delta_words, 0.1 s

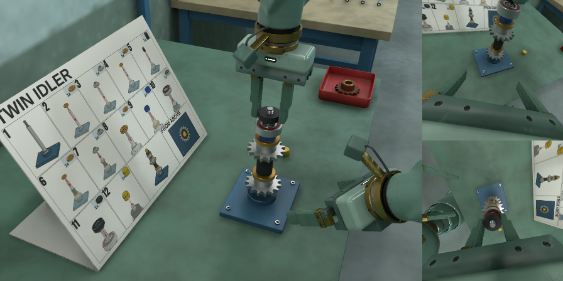R 100 405 627, 0 100 -1, -90 0 43, 36. L 180 508 522, -46 65 61, 80 0 61, 110. Base. Camera 610, 0 60 80, 100 0 0

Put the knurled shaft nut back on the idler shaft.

R right 1 down 2 away 1 cw 30 tipright 1 close 10 L right 0 open 1 B500500500
